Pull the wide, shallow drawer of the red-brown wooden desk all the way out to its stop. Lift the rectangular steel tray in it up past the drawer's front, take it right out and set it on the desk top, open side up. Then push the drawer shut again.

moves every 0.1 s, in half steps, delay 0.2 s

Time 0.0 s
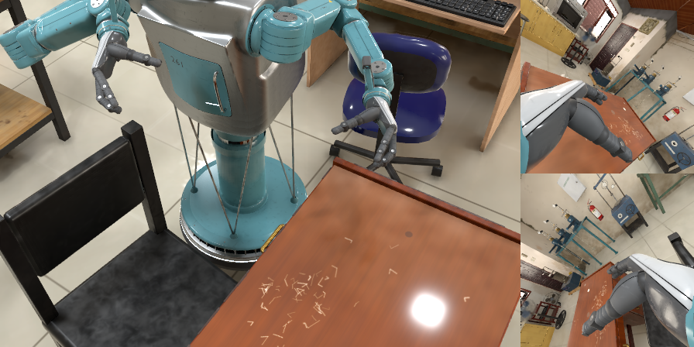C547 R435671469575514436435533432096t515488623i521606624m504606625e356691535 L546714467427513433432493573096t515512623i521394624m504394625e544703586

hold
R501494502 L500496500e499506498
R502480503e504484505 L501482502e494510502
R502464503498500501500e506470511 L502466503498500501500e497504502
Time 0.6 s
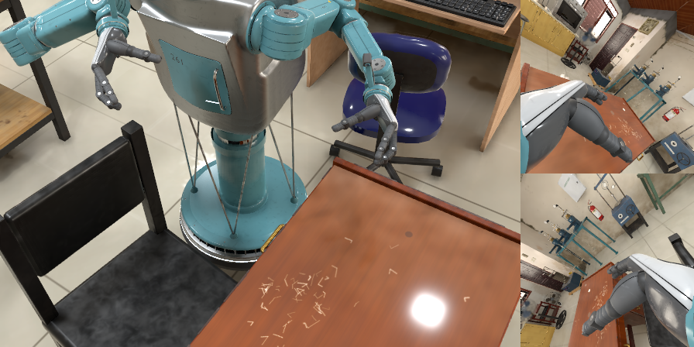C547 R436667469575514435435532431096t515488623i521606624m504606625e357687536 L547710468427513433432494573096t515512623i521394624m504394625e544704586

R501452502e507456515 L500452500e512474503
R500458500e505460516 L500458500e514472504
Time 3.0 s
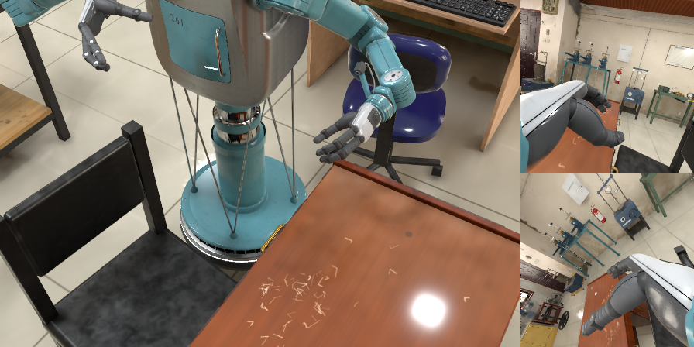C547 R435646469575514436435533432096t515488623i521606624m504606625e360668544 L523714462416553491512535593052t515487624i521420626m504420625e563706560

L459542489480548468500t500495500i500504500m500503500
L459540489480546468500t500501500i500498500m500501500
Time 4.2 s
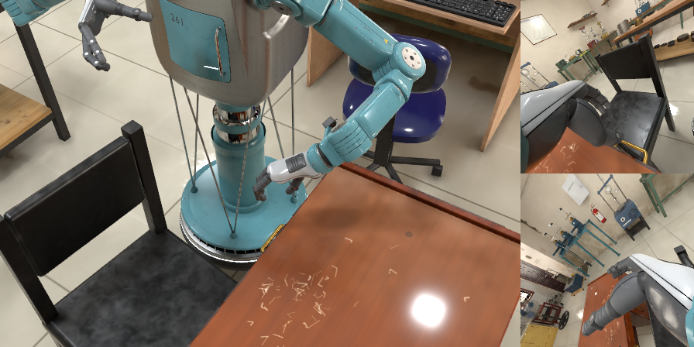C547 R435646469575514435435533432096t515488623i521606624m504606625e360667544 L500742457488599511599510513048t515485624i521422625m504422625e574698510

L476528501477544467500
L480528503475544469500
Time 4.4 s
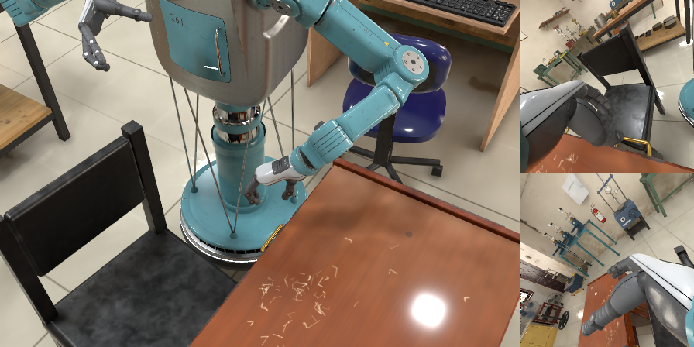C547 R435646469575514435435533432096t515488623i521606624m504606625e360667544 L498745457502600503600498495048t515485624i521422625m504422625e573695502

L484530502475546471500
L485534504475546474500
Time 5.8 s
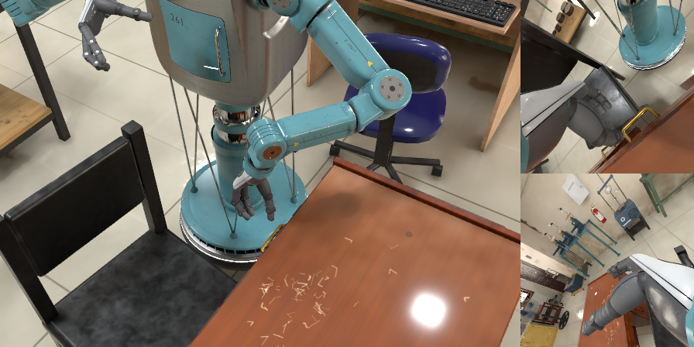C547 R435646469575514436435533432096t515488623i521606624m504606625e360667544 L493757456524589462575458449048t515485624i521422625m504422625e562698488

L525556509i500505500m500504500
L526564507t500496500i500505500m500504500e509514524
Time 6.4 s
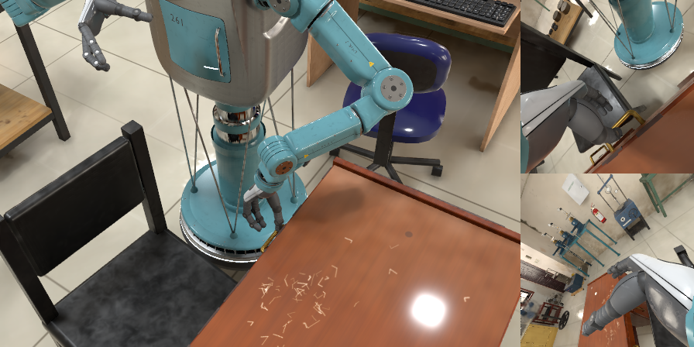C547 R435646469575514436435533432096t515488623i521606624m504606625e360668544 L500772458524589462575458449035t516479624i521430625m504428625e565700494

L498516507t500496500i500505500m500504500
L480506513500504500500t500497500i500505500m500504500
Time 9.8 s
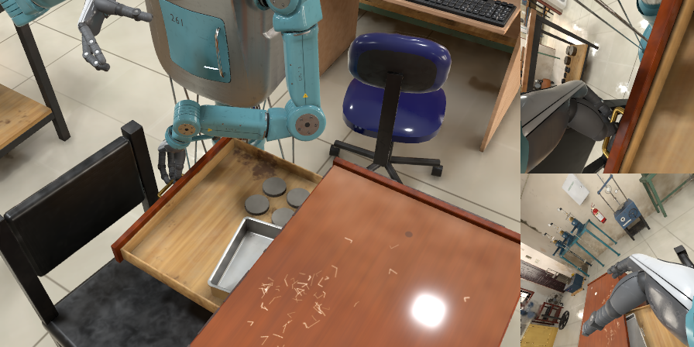C547 R435646469575514436435533431096t515488623i521606624m504606625e360667544 L434772504490590457560471425005t518472624i520451625m504453623e521729507

L521444465501496502500t498505500i500484500m500486501
L535454444501492502500t498503500i500482502m500485502
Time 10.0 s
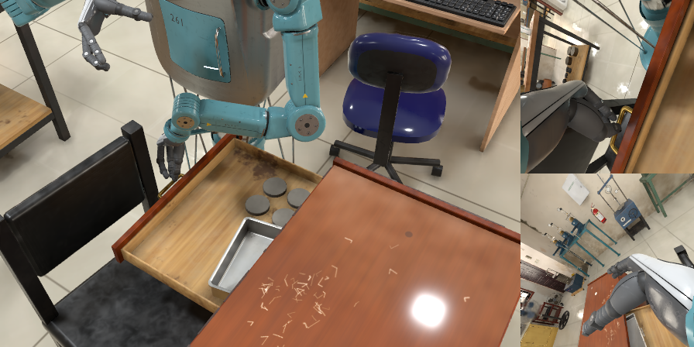C547 R435646469575514436435533431096t515488623i521606624m504606625e360667544 L436766501490590457560471426010t518475624i520451625m504448623e521729505

L547466427501490502500t498499500i501486500
L552478418501486502500t499496500i501494500m500495501e551478475
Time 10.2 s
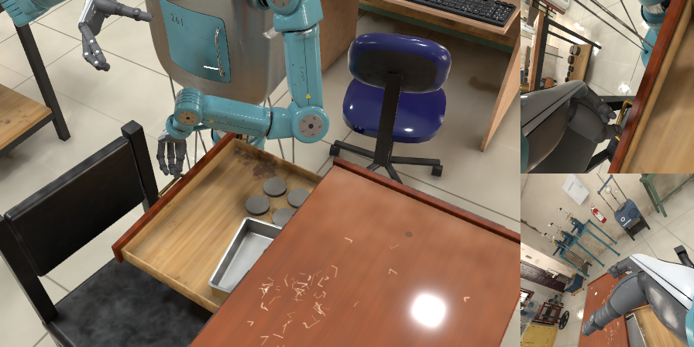C547 R435646469575514436435533431096t515488623i521606624m504606625e360668544 L439762497490590457562472427021t516477624i520441626m504440624e524727502

L554486414502482503500t499495500e552478482
L557496414501480504500m500499500
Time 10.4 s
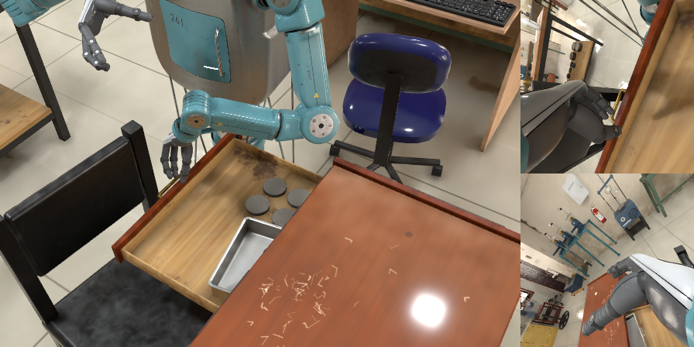C547 R435646469575514436435533431096t515488623i521606624m504606625e360667544 L444760488492590457566473430025t516475624i521435626m504436625e530724499

L557502411501478504500
L557502411501476504500
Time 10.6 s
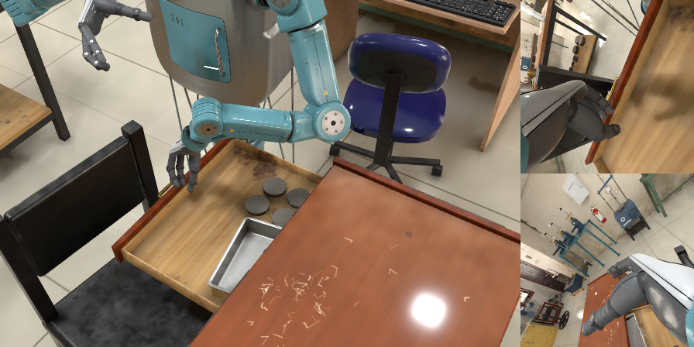C547 R435646469575514436435533431096t515488623i521606624m504606625e360668544 L452759476494590457573475436022t515472624i521435626m504435625e536722497

L556502413501476504500
L556502413501478504500e535478493
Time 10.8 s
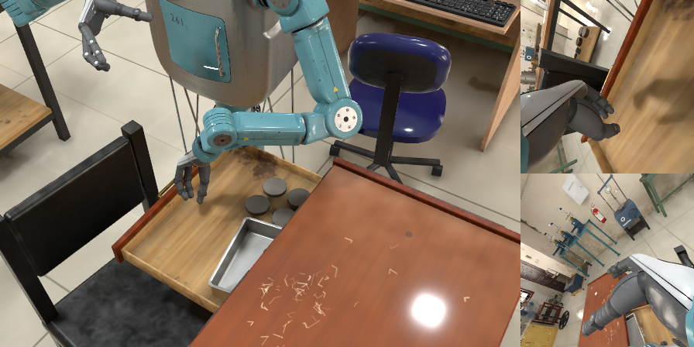C547 R435646469575514436435533431096t515488623i521606624m504606625e360668544 L458759466496591458579477443021t515472624i521435626m504435625e541719496

L556502413501478504500e531480494
L554502417501478504500e525482493
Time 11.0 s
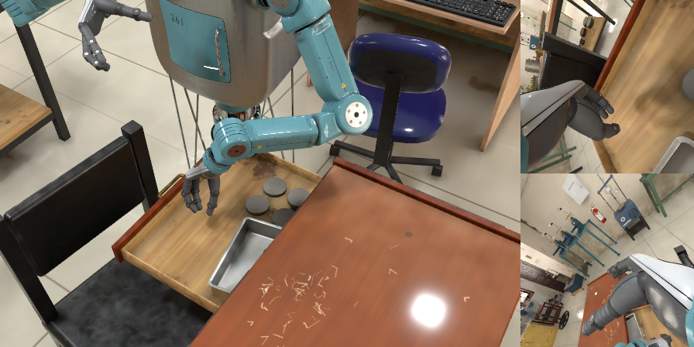C547 R435646469575514436435533431096t515488623i521606624m504606625e360668544 L463759459498591458582478448021t515472624i521435626m504435625e545716495

L549502423501480504500
L537502443500486503500
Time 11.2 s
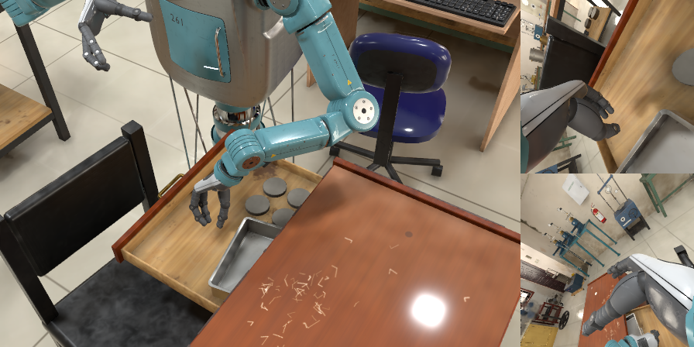C547 R435646469575514436435533432096t515488623i521606624m504606625e360668544 L469760450499591459587480455021t515472624i521435626m504435625e548714494

L523500464501490502500
L512500483
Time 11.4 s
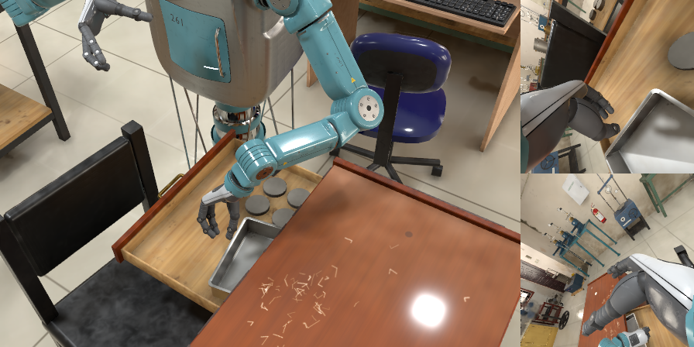C547 R435646469575514436435533432096t515488623i521606624m504606625e360668544 L474760442501591459590482460021t515472624i521435626m504435625e550713493

hold
hold
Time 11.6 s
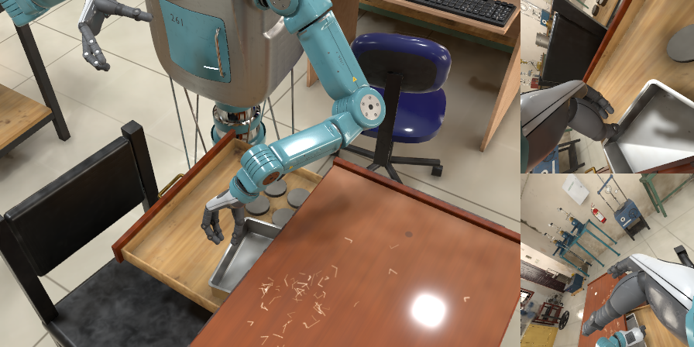C547 R435646469575514436435533432096t515488623i521606624m504606625e360668544 L475760441501592460591482462021t515472624i521435626m504435625e550712492

hold
L503510500
L506524498
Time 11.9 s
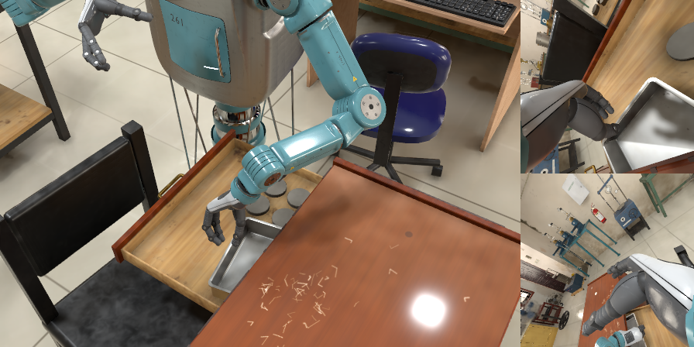C547 R435646469575514436435533432096t515488623i521606624m504606625e360668544 L475760441501591459591482462021t515472624i521435626m504435625e550712492

L506536498
L504544499
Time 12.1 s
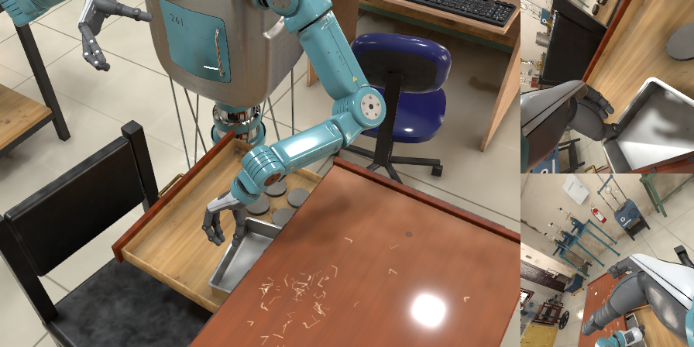C547 R435646469575514436435533431096t515488623i521606624m504606625e360668544 L475761441501591459591482462021t515472624i521435626m504435625e550712493

L502544499
L500540500
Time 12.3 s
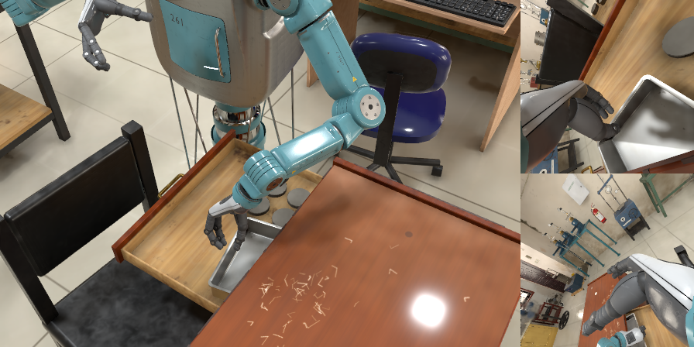C547 R435646469575514436435533432096t515488623i521606624m504606625e360668544 L476766441501591460591482462021t515472624i521435626m504435625e549713494

L500532500
L500522500
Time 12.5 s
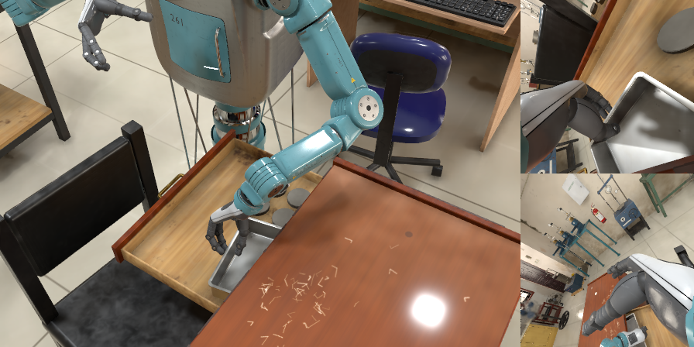C547 R435646469575514436435533432096t515488623i521606624m504606625e360668544 L476770440501591460591482462021t515472624i521435626m504435625e548715495

L500510500
hold
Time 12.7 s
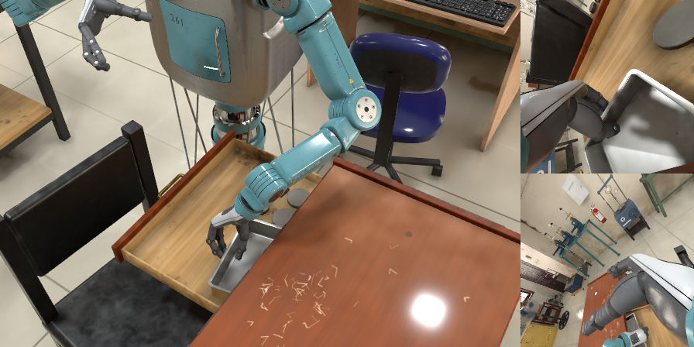C547 R435646469575514436435533432096t515488623i521606624m504606625e360668544 L476774441501591460591482462021t515472624i521435626m504435625e548715495

hold
Lt500497500i500504500m500502501
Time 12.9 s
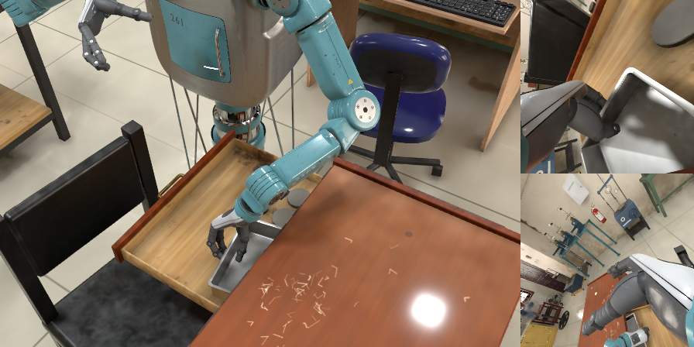C547 R435646469575514436435533432096t515488623i521606624m504606625e360668544 L476774441501591459591482462021t515472624i521435626m504435625e548715495

Lt500495500i500506500m500504501
Li500506500m500505500
Lt500496500i500507500m500506500
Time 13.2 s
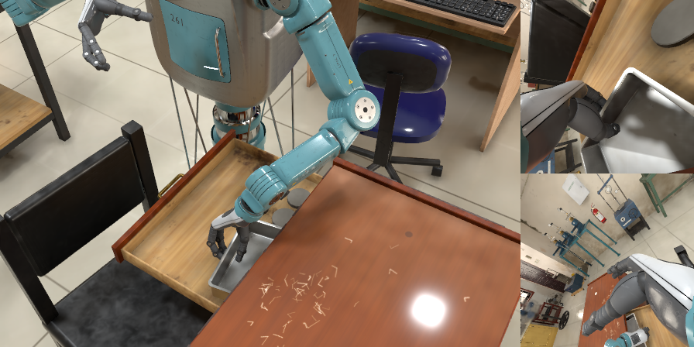C547 R435646469575514436435533432096t515488623i521606624m504606625e360668544 L476774441501591459591482462017t515469624i521438626m504437626e548715495

Lt500496500i500507500m500506500
Lt500496500i500501499m500505500
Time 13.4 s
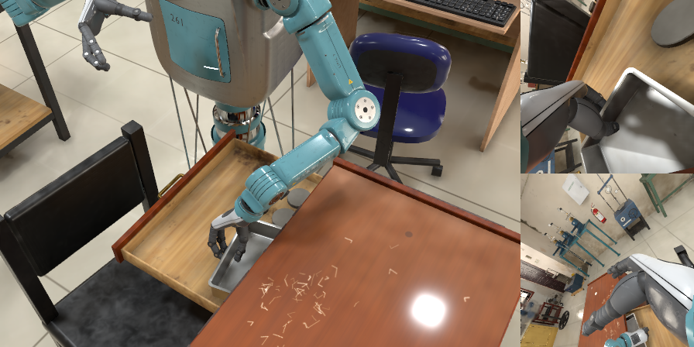C547 R435646469575514436435533432096t515488623i521606624m504606625e360668544 L476774441501591459591482462012t515467624i521441626m504439626e548715495

Lt500496500m500506499
Lt500495500m500506499
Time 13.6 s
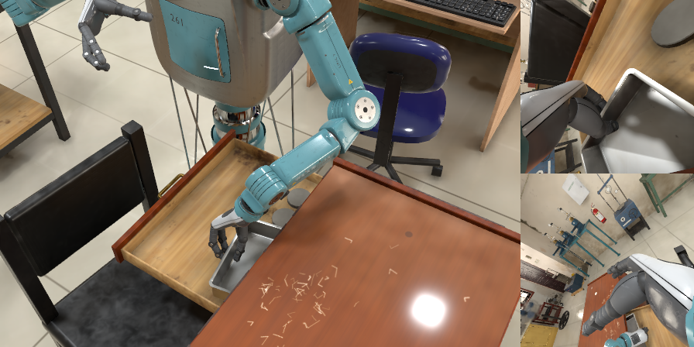C547 R435646469575514436435533432096t515488623i521606624m504606625e360668544 L476774441501591459591482462006t515465624i521444626m504443626e548715495

Lt500495500m500504500
Lt500499499m500501499
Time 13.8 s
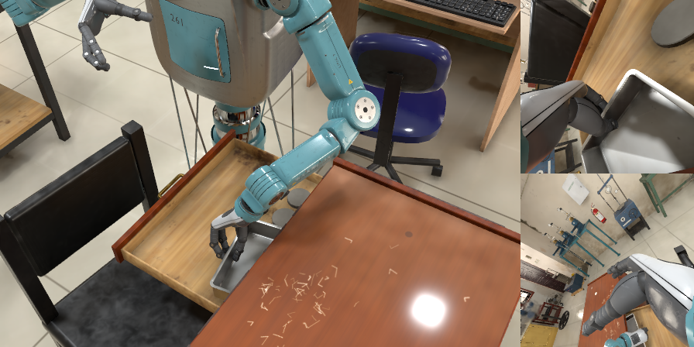C547 R435646469575514436435533432096t515488623i521606624m504606625e360668544 L476774441501591459591482462003t515463624i521443625m504446625e548715495

Lt501486494i499509497m500505497
Lt503473486i499518492m501509494
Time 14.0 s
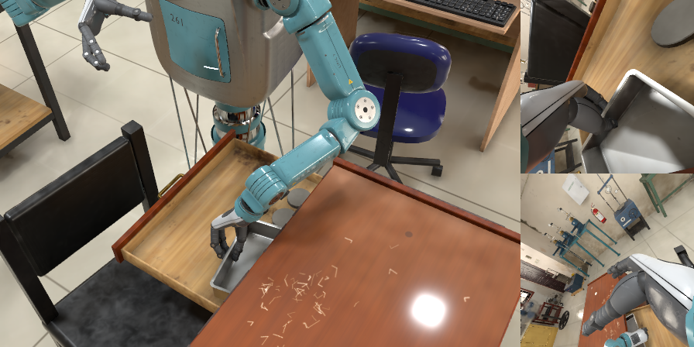C547 R435646469575514436435533432096t515488623i521606624m504606625e360668544 L476774441501591459591482462002t515462625i521442625m504447626e548715495

L498500501t505465481i499522489m501513493
L491498505t504467482m501513493
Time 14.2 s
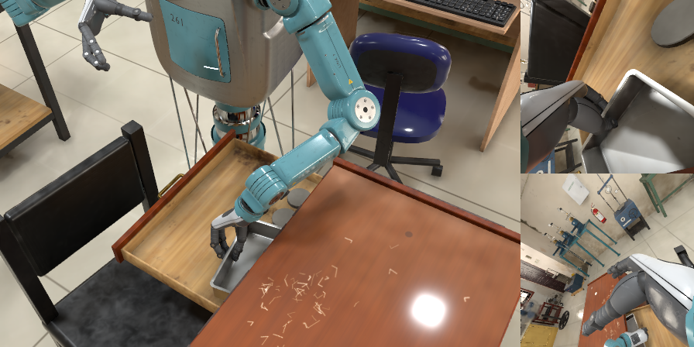C547 R435646469575514436435533432096t515488623i521606624m504606625e360668544 L476774441501591459591482462000t516459623i521446624m504447625e548715495

L481498512
L466498522
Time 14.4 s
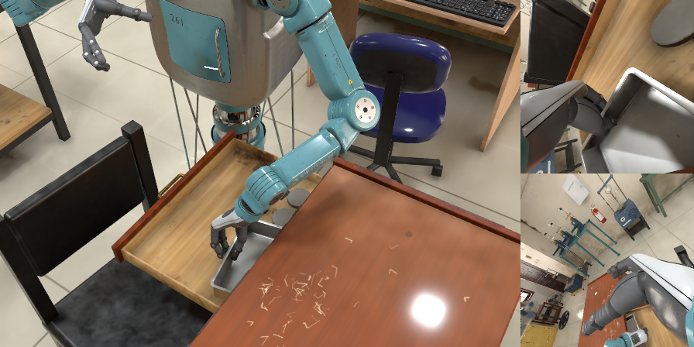C547 R435646469575514436435533432096t515488623i521606624m504606625e360668544 L476774441501591459591482462000t516459623i520446624m504447625e547715495

L454498532
L444498539e468524515
